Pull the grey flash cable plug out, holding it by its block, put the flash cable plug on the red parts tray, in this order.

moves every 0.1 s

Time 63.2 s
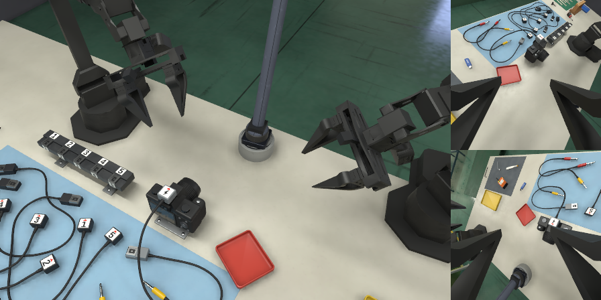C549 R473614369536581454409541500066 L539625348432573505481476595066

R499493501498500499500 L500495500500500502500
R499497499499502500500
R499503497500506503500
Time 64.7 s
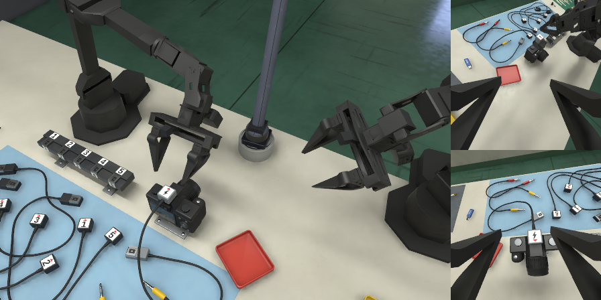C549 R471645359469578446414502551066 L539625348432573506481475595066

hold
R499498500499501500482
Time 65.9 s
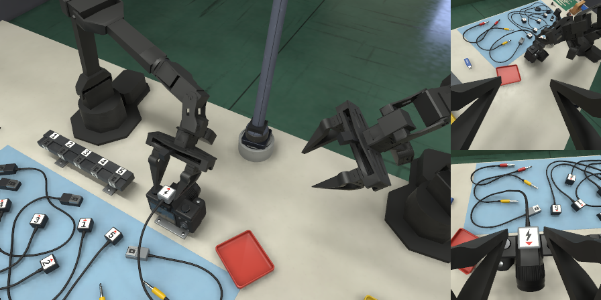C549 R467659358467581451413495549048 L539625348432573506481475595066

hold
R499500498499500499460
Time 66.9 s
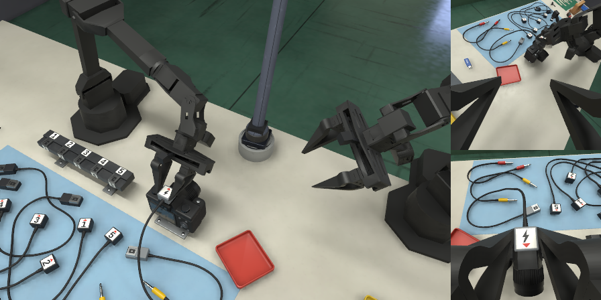C549 R466660358467581452413494549029 L539625348432573506481475595066

R493492476497499498500
R491490472
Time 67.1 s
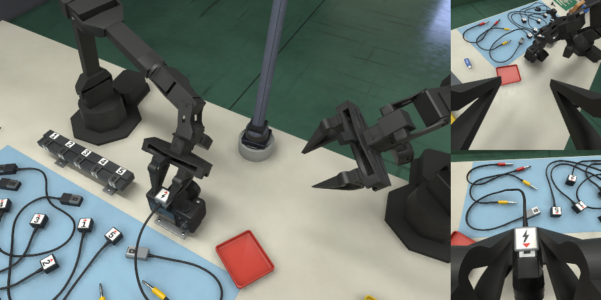C549 R465661355467581452413493549029 L539625348432573506481475595066

R492489472
R495489478
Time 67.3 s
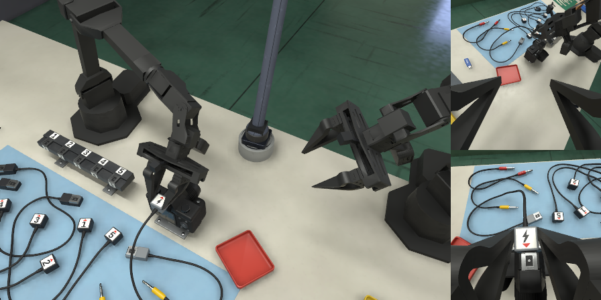C549 R464660352467581451413494549029 L539625348432573506481475595066

hold
R500492491
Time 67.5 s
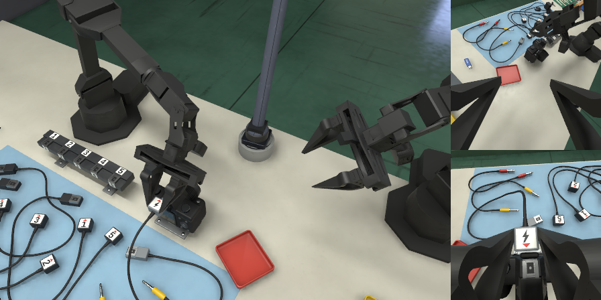C549 R463659350467581451413495549029 L539625348432573506481475595066

hold
R502492494498499499500
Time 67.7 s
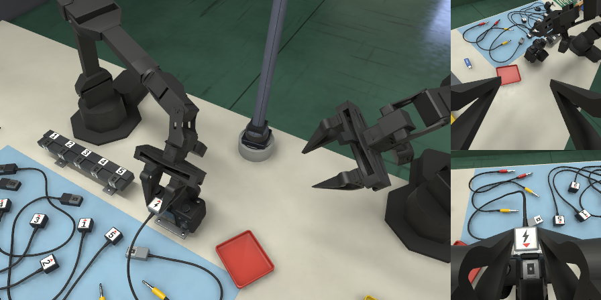C549 R463659350467581451413495549029 L539625348432573506481475595066

R503490489
R506488483499498499500
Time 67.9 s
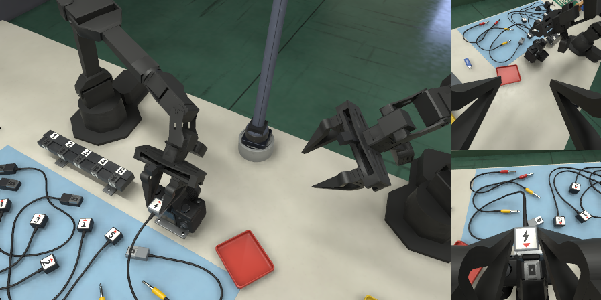C549 R463659349468581451413495549029 L539625348432573506481475595066

R519488475500498499500
R534491470501497499500
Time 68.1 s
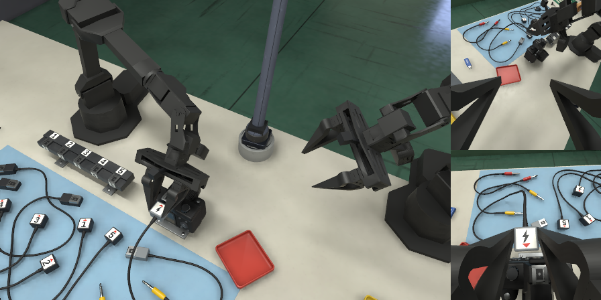C549 R466658345469581451412495547029 L539625348432573506481475595066

R551499471501496498500
R563509476500495498500
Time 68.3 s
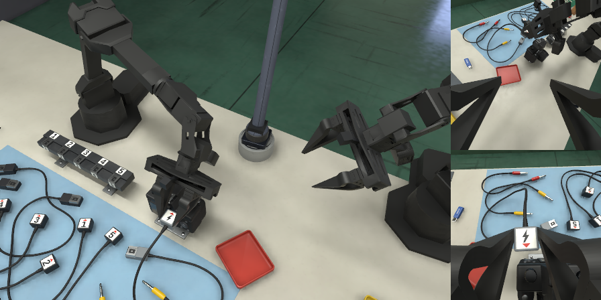C549 R473658340470582451411494546029 L539625348432573506481475595066

R571518484500495497500
R573525491500494498500
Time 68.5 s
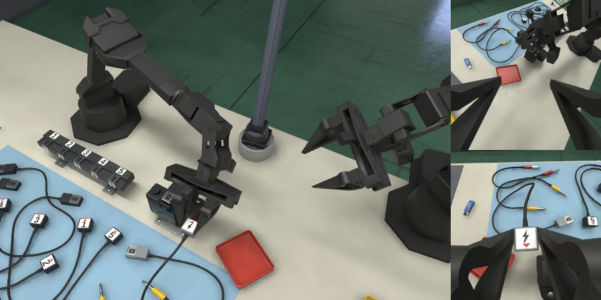C549 R481661338471582451410495544029 L539625348432573506481475595066

R571532495500494498500
R567537498500493498500
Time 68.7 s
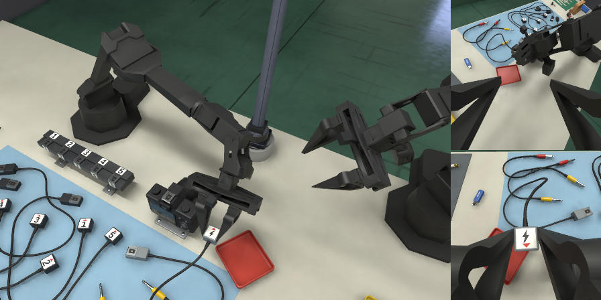C549 R494668337474583451409495541029 L539625348432573506481475595066

R559544500500494497500
R549547501500494497500
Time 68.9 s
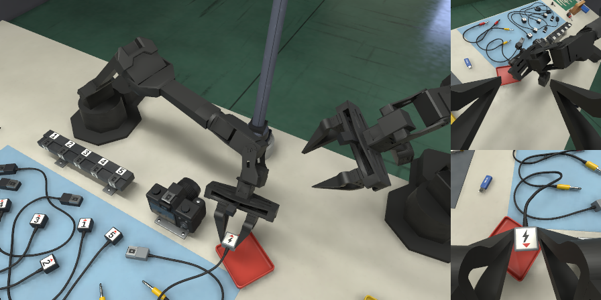C549 R503676337476584451407495537029 L539625348432573506481475595066

R536542501500495497500
R524533499
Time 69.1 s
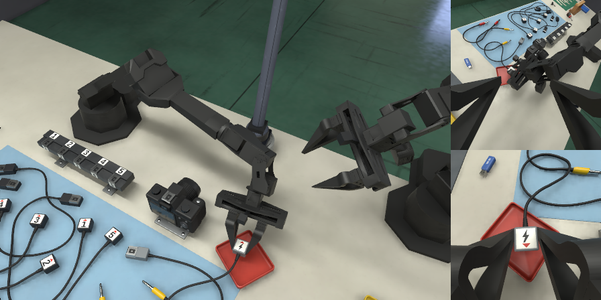C549 R507683338477584451407495536029 L539625348432573506481475595066

R515519498
R510508497
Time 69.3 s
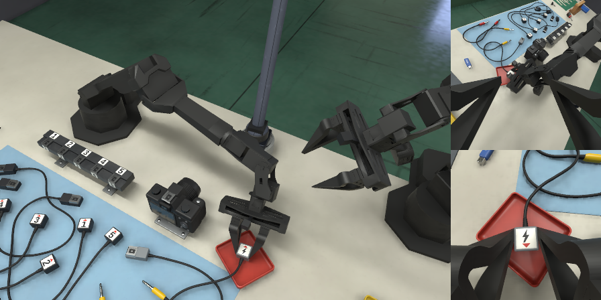C549 R509688338478584451406496534029 L539625348432573506481475595066

R507500497498499498500
hold
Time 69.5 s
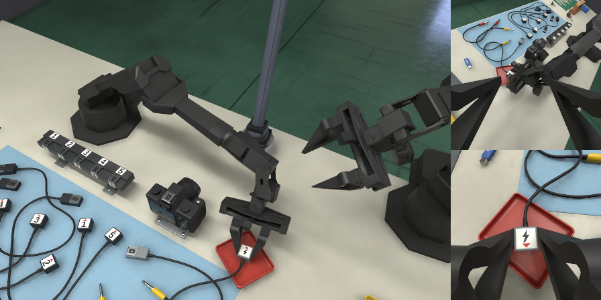C549 R509688338478584450406496534029 L539625348432573506481475595066

hold
hold
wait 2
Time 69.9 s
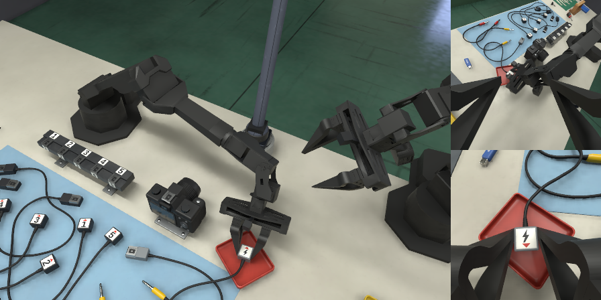C549 R509688337479584450406496534029 L539625348432573506481475595066

R504499500500499498521
hold
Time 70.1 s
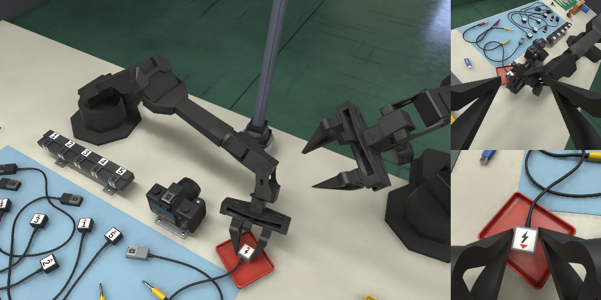C549 R510689337479584450406496534033 L539625348432573506481475595066

hold
hold
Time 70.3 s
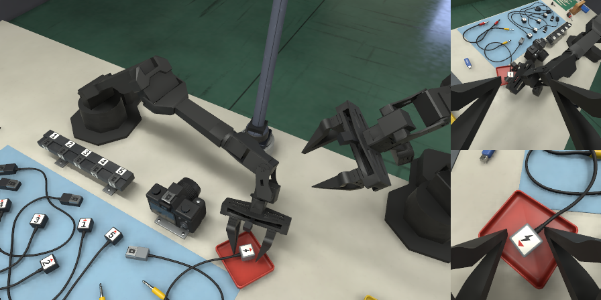C549 R510689338480584450406497534050 L539625348432573506481475595066

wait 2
R502491499
R502483499
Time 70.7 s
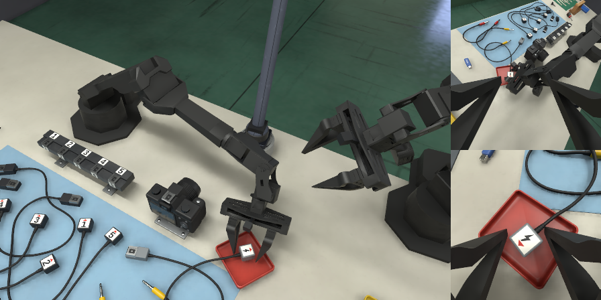C549 R510689338480584451406497534050 L539625348432573506481475595066

R502469500499500499516
R502450501498500499500
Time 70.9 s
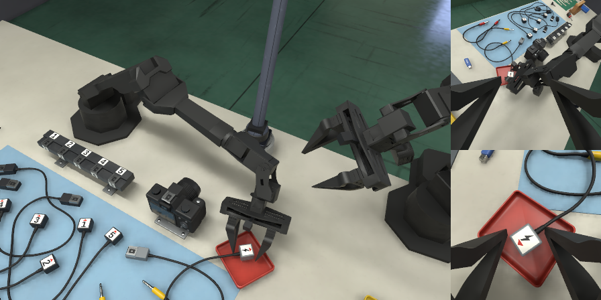C549 R510689338479585451406496533051 L539625348432573506481475595066

R504432503
R508416507
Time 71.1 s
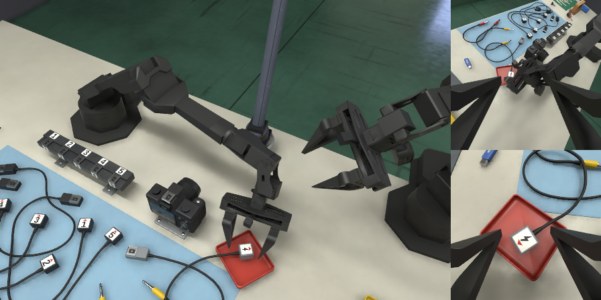C549 R509684339476585453406492533066 L539625348432573506481475595066

R510407509
R510412509
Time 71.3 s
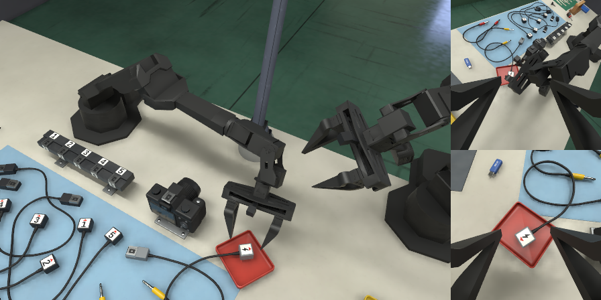C549 R510675340476585452406492533066 L539625348432573506481475595066

R507426507
R504443504
